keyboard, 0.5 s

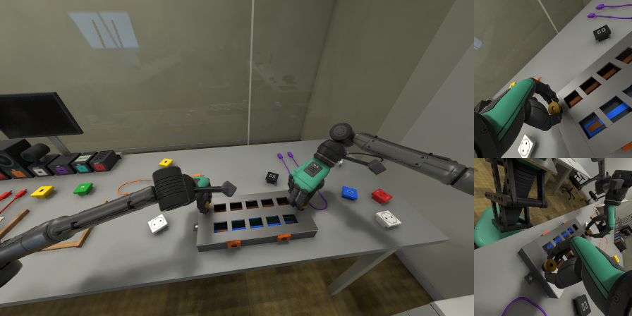R 196 408 303, 0 100 0, -87 0 -50, 23, tips 14 28 124, 24 66 126, 6 66 125, -10 41 66, -21 40 59. L -103 408 296, 1 100 0, 0 0 -100, 22, tips 16 -28 124, 23 -64 125, 6 -66 125, -10 -40 65, -21 -39 59. Base. Head 5 29. Camera 1280, -1 61 79, 100 1 0

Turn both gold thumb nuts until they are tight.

R> d1 s1 e54 x18 thumb 4 22 -12 index -2 -13 -5 middle -1 -12 -5 ring 0 0 -4 little 1 1 -3 L> a1 f1 i1 e54 j1 x18 thumb 2 -16 -9 index -1 11 -3 middle 0 11 -4 ring 0 0 -4 little 0 0 -3
